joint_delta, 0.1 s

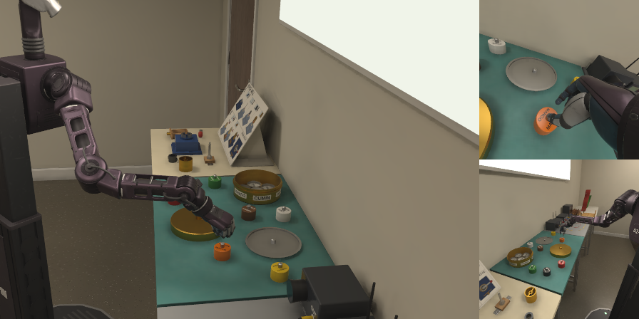R joints -34 45 55 73 60 -49 15, 227 -669 86, 27 14 -95, 47 -88 0, 11, tips 12 22 105, 13 56 105, 5 37 62, -8 34 56, -18 33 50. Torso joints 820. Base. Camera -744 -1514 883, 71 58 -40, 65 -76 5

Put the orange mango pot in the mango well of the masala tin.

R503498497495501504496499t500500500i500500500m500500501r500500500l500500501 B500500500
